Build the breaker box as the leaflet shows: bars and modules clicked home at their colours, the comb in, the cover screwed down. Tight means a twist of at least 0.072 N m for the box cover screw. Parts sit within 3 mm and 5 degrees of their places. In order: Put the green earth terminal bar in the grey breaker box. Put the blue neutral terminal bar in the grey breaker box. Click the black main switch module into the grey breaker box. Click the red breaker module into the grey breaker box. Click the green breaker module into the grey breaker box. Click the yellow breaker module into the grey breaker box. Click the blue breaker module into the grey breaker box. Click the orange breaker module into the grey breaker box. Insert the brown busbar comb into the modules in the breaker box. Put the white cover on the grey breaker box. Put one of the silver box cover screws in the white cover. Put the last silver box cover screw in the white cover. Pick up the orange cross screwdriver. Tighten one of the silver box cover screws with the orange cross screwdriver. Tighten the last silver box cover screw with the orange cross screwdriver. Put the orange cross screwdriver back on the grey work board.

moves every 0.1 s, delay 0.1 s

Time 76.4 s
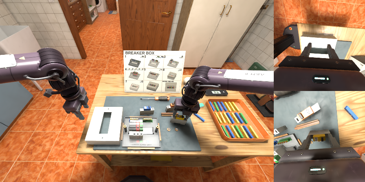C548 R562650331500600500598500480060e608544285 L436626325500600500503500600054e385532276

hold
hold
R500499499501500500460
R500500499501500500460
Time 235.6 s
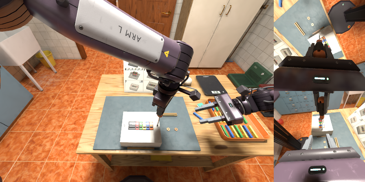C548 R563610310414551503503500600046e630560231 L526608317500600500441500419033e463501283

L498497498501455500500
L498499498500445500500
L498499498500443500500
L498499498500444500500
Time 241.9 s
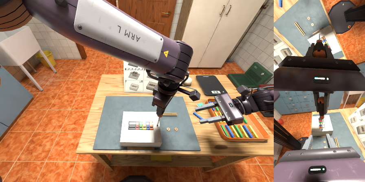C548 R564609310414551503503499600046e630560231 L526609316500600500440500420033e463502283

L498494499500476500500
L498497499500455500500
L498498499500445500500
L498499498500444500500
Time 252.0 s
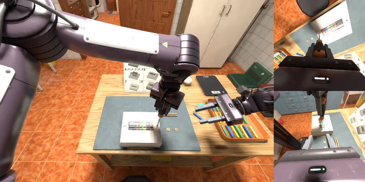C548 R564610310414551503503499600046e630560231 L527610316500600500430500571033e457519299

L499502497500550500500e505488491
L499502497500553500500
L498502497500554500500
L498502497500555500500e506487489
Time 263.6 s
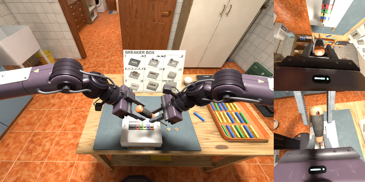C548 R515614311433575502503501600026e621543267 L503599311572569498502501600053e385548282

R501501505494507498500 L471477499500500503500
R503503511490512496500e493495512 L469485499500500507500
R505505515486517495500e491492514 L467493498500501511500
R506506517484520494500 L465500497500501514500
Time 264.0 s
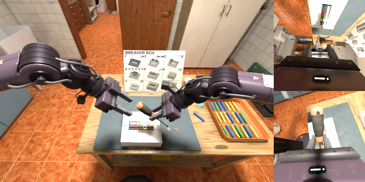C548 R516617316438578502521515597026e619542272 L491595311565576498502501600053e380544274

R506505518484522494500 L463505496501500516500
R505505518485522494500 L462506495501500517500
R505505517485522494500 L462506495500500518500
R506505517486523494500 L463505496500500518500e505485502
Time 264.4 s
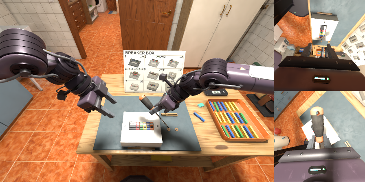C548 R519619324445584501553533578026e614540278 L475597310545589499502500600053e380541272

R506505518487523494500 L463505496500501518500e506481501
R506505518487523494500 L462505496500501519500e507478501
R506505517487524494500 L462505496501500519500e507476499
R506506517488524494500 L463504496501500517500e508477497
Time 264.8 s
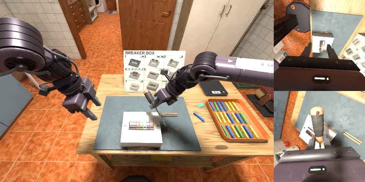C548 R521622333454589501579540546026e609540284 L458599309519598500502500600053e382532270

R506505518489524494500 L466503496500500516500e508477497
R506505518489525494500 L475502497500500512500e508481499
R506505518490525494500 L484501498501500508500e506488500
R506505518491525494500 L492501498e504494500
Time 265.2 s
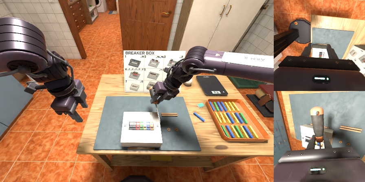C548 R524625342464593502593536501026e603540289 L446601308501600501502499600053e384525268

R506505518491525493500 L498500499500500502500e503497502
R506505517491525493500 L500499499
R506505517492526494500
R506505517493526494500
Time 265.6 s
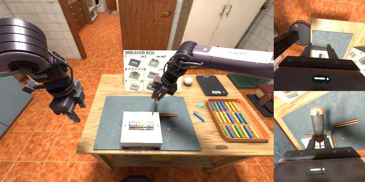C548 R527628350473596501588525460026e595541295 L446600308500600500502500600053e384524268

R507505517494526494500
R506504518494526494500
R506504518495526493500
R506505517496526493500e474503512
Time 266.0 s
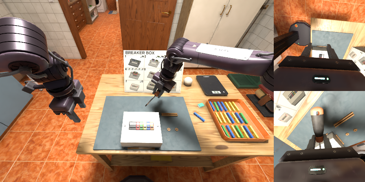C548 R530630359484599501567512426026e587543300 L446600308500600501502499600053e384524268

R506505517496527494500e474504511
R507504518497527494500e474506510
R507505517498527494500e471506510
R507505517498527494500e467503509
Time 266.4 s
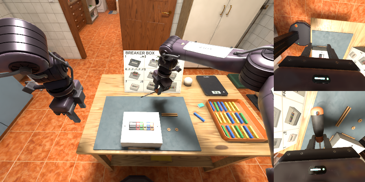C548 R532633366492600501536503407026e576545304 L446601308500600500502500600053e384524268

R506505517499526494500e465504508
R505508514500522494500
R505514510500517495500
R504523506500510497500
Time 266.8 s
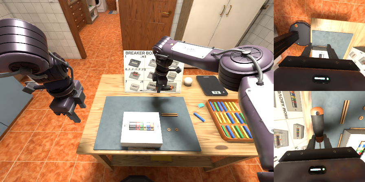C548 R535639373501600500501500400026e564549307 L446601308500600500502500600053e385524268

R502529502500505499500
R501533499
R502533498
R501530498
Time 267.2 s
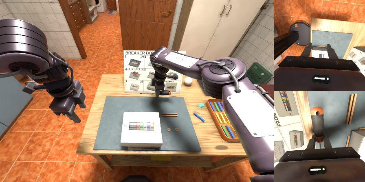C548 R535654374502600500498500400026e559558307 L446601308500600500502500600053e384524268

R501526498
R500519498
R501513498
R501507497
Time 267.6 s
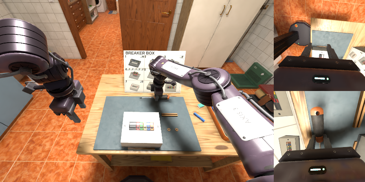C548 R535662374502600500498500400026e555565307 L446601308500600500502500600053e385524268

R502503497
R502501497
hold
hold
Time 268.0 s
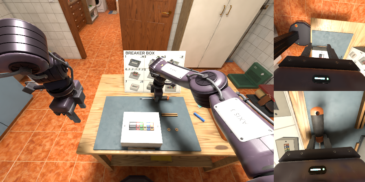C548 R535663374502600500498500400026e555566307 L446601308500600500502500600053e384524268

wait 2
R502498496 L502499498
L503500498
R502498496
hold
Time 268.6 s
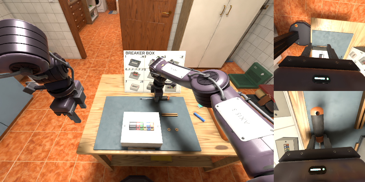C548 R535662374502600500498500400026e556565307 L447601308500600500502500600053e385524268

L501499499
hold
R501499498500500500516
hold
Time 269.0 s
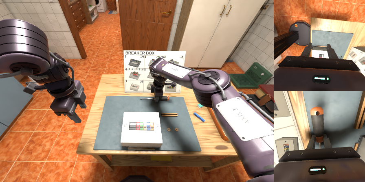C548 R535662374502600500498500400026e556565307 L447601308500600500502500600053e385524268

hold
hold
hold
hold
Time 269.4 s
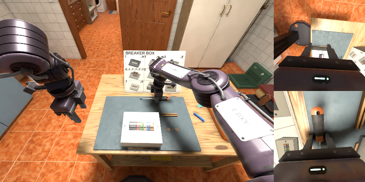C548 R535662374502600500498500400042e556565307 L447601308500600500502500600053e385524268

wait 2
R502492497
R502483497
R501472497
R501463496
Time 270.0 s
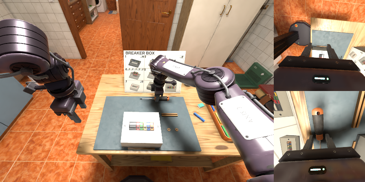C548 R535653373502600500498500400042e559560307 L447601308500600500502500600053e385524268

R503459494
R506460489
R512466477e536473493
R518472466500500500500e543469488
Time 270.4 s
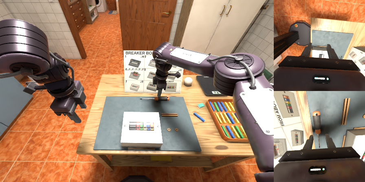C548 R538639369502600501498501400042e572548305 L447601308500600500502500600053e385524268

R522476458e545469482 L502499498500500500500
R523478454e543475479
R524479452e541477475 L500499499
R524479453e538480473
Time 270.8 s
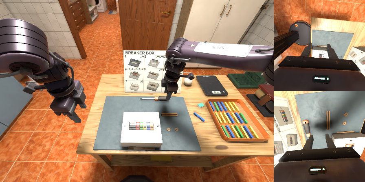C548 R547628350502600501499501400042e592536296 L446601308500600500502500600053e384524268

R523480453e537487471
R524480453e534487468
R524479453e530485465
R523479453e529489463
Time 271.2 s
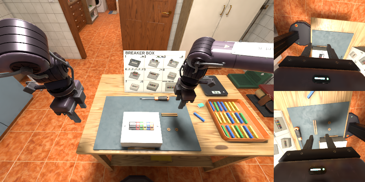C548 R558618327502600501498501400042e608529280 L446601308500600500502500600053e384524268

R523480454e526491462
R521481458e523495463
R516486468e518501472
R511491478e511503483
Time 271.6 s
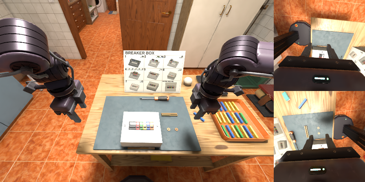C548 R565611313501600501499501400042e618528264 L446600308500600500502500600053e384524269

R505495490
R501499497
hold
hold
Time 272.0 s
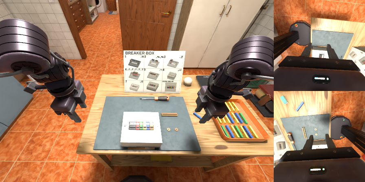C548 R566611310502600500498500400042e620528262 L446601308500600500502500600053e384524269

hold
hold
hold
R499499500
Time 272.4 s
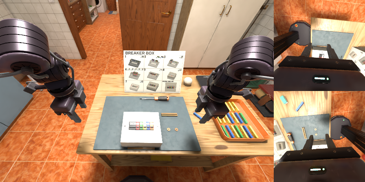C548 R566611310502600500498500400042e620528262 L446601308500600500502500600053e384524269

hold
hold
R500500499
hold
